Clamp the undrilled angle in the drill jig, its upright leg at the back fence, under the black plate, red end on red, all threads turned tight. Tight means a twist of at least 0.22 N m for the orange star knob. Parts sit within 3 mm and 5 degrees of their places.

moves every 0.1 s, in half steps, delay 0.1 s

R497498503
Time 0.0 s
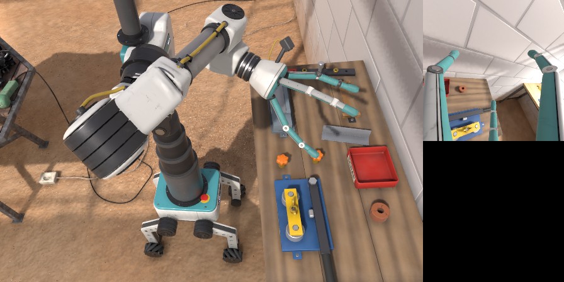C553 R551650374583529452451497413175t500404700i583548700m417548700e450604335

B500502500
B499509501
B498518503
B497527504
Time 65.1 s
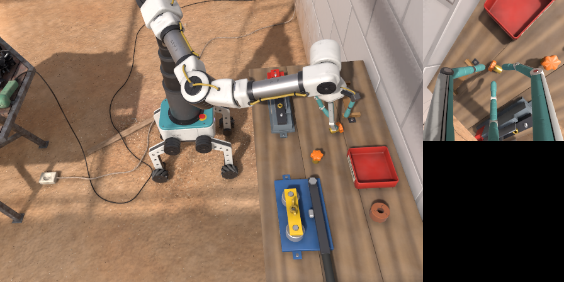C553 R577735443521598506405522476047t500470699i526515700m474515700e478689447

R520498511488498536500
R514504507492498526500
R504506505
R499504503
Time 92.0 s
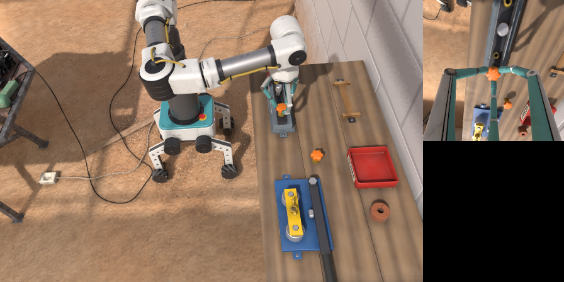C553 R533729455500600500595500470028t500480697i516511698m481512698e447666433

R498500505t498530489
Rt498530489
R498502505t498530489
Rt498530489
R496500506t498530489
R499498507t498530489
R500498504t498530489
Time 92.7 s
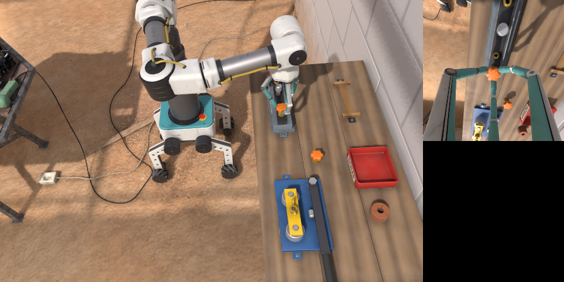C553 R533730455500600500595500469028t500480697i516510698m481512698e447666433

Rt498530489
R500500504t498530489
R500502504500498500500t498530489
Rt498530489
Rt498530489
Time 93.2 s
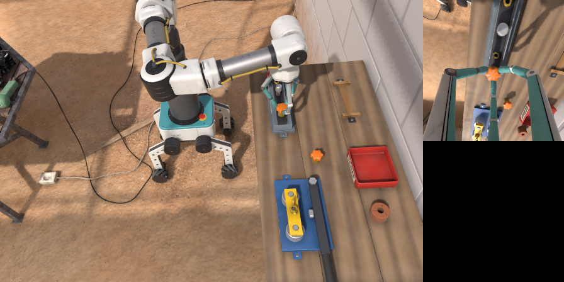C553 R533730455500600500595500470028t500480698i516510698m480511698e447667433

R502498505t498529489
R502498504t498529489
R499500503t498530489
R499500503500500500500t498530489
R499502503t498530489
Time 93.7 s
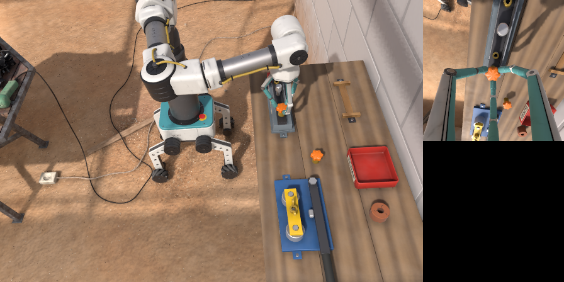C553 R534730455500600500595500470028t500479698i516510698m480511698e448667433

Rt498530489
R502500504t498530489
R503498501t498530489
R504498500t498530489
R504496500t498530489i471484487
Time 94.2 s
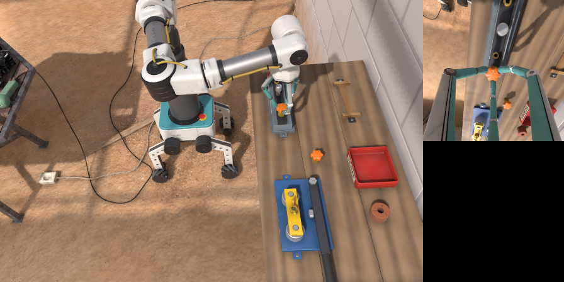C553 R534730455500600500595500470028t500479698i516509698m480511698e448667433

R498496501t498530489
R496498502t498531489m542472476
R496500502t498531489
Rt498531489m541472477
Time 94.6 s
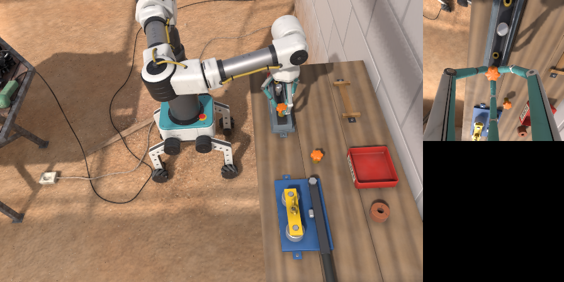C553 R534729455500600500595500470028t500479698i516509698m481511698e448667433

R498502501t498531488
R500502500t498531488
R502500499t498531489
R500498496t498530489
Rt498530489
R498500501t498531489m542471476
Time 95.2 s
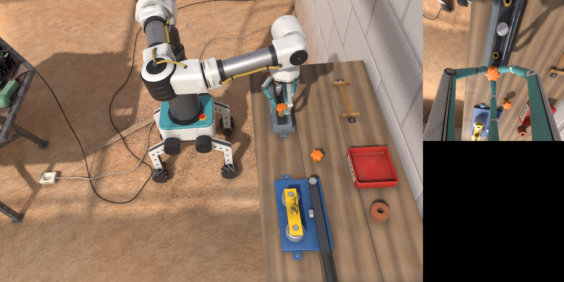C553 R534729455500600500595500470028t500479698i516509698m481510698e448667433

Rt498531489m543470475
R496502502t498531489m541471476
Rt498531489m540472478
R498502501t498531489
R497500497t498531489
R498500495t498531488m540471477
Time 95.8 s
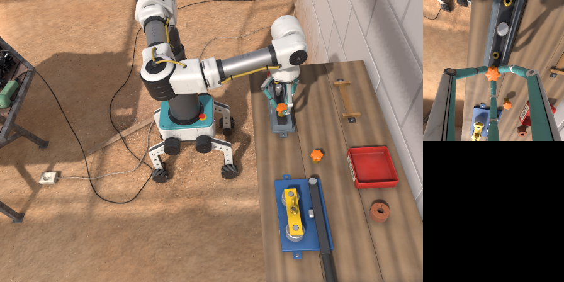C553 R534730455500600500595500470028t500479698i516509698m481511698e447667433

R497498493t498531489m541471477
R495496494t498530489m542470476
R497496497t498531489
R496498502t498531489
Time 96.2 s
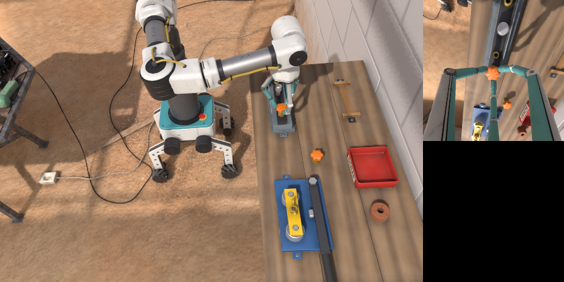C553 R534729455500600500595500470028t500479698i517509698m482511698e447667433

R496500502t498531489m540470477
R496502502t498531489i470486487m539470478
Rt498531488
R496502500t498531488
R495500498t498532488m539470477
R495498498t498531488
R496498500t498531489
R496500502t498531488
Rt498532488m538469478
R496502502t498532488
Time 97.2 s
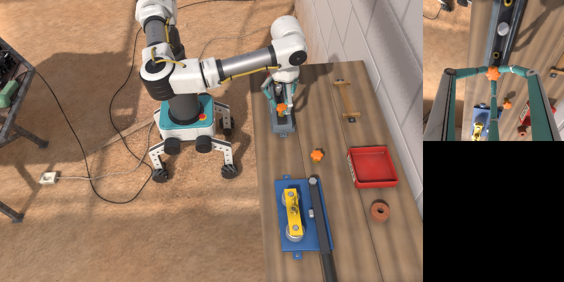C553 R533730455500600500595500470028t500479698i517509698m481511698e447666433

Rt498532488
R494500501t498531488
Rt498531488
R496500502t498531488
Rt498531488i470486486
Rt498531488
Rt498531488
Rt498531488i470486487
R495496502t498531488
Rt498531488
R496498502t498531488
R497500503t498531488i470486487
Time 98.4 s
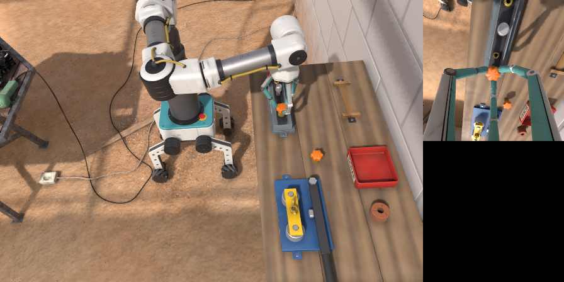C553 R533730455500600500595500470028t500479697i516510698m481511698e447666433

R497502503t498531488
Rt498531488m538468477
R495502502t498531488
R493500503t498531488
R491498504t498531488
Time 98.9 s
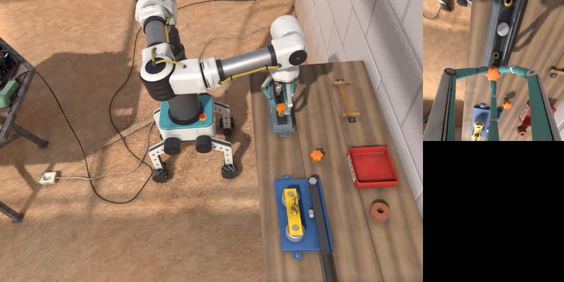C553 R533730455500600500595500470028t500480697i516510698m481511698e447666433

R495498502t498531489
R498500501t498530489
Rt498530489
R498502501t498530489
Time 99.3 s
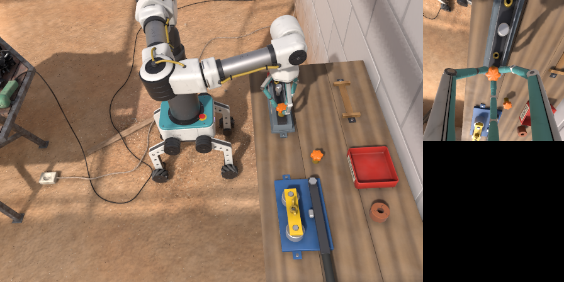C553 R533730455500600500595500470028t500480697i516511698m480511698e447666433

Rt498530489
R496502502t498529489
R495500504t498529489
R493500503t498530489
R491498504t498531489
R494496505t498531489
R500496504t498530489
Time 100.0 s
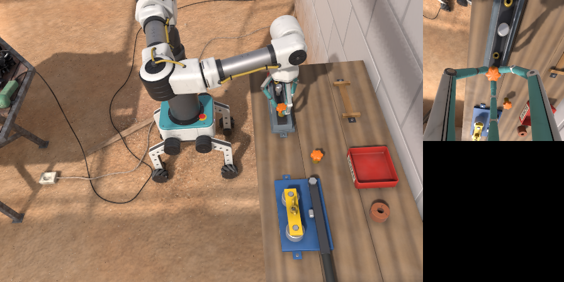C553 R533730455500600500595499470028t500481697i516511698m480512698e447666433

R500498504t498530489i471484487
R500500504t498530489m540469478
Rt498530489i471484487
R499502503t498530489
R497502503t498530489
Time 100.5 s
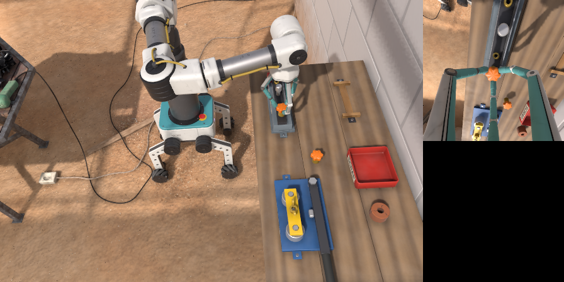C553 R533730455500600500595500470028t500480697i515511698m480511698e447667433

R497500508t498530489
R499498507t498530489
Rt498530489i471483487
R499496507t498530488m540469477
R501494506t498530488
R500496504t498530488
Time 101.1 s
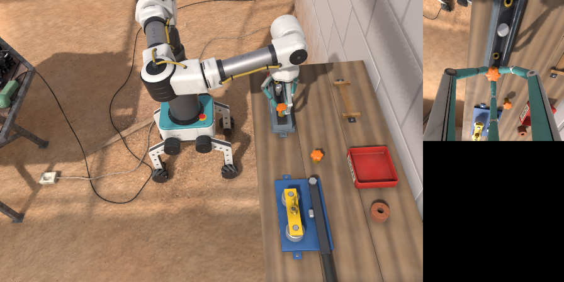C553 R533730455500600500595500470028t500480697i515511698m479511698e448667433

R500498504t498530488
R500500504t498530489m541470477
R500502504t498530489
Rt498530489
Rt498529489
R501500506t498529489
Rt498530489
Rt498530489i472483487
Rt498530489
Rt498530489
Rt498530489i472482487
R501500506502502499500t498530489m541471478
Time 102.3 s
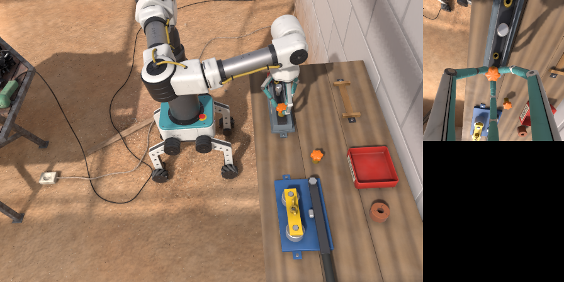C553 R533730455500600500595500470028t500480697i515510698m479511698e448667433

R501500506502518499500t498530489
R501500506500544500500t498530488m541471477
R502502505500580500500t498530488
R502502505500614500500t498531488
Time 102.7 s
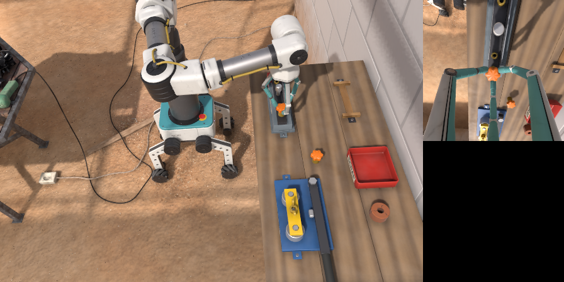C553 R534730455500600500587500452028t500480697i515510698m480511698e448667433

R502502505502638499500t498531488
R502502505502650499500t498530488
R502502504500654500500t498530488i472482486
R502502504500654500500t498530488
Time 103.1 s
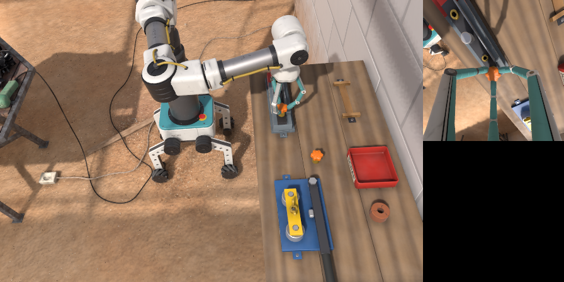C553 R534730455500600500536500407028t500481697i515511698m480512698e448668433

R502502504500656500500t498530489
R499500503500656500500t498530489
R499500503499656498500t498530489
R499502503499654498500t498530489
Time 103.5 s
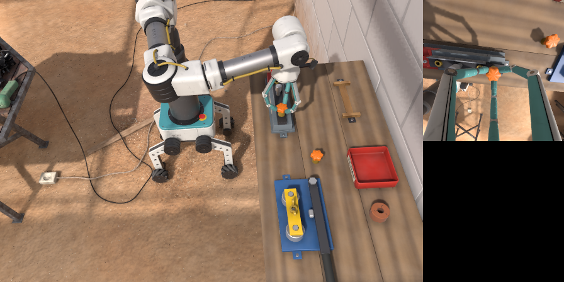C553 R534730454499600500442499418028t500481697i516510698m481513698e449668433

R497502503499654498500t498530489i470482486
R497502503502654499500t498530489
R497500503502654499500t498530489i469483486
R498500505500654500500t498530489i469484486m539468477
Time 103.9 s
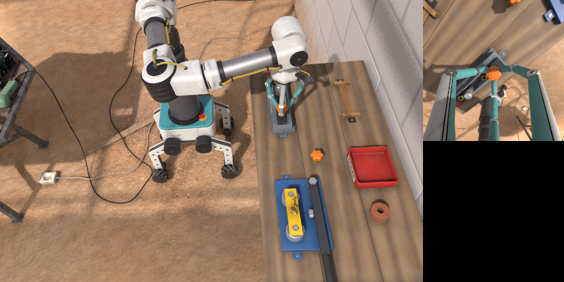C553 R534730454500600500400500491028t500481697i517510698m482513697e448667433

R496502506500656500500t498530489
R497502508500656500500t498530489m540467476
R497500508500656500500t498529489i469485486
R497500508500654500500t498529489
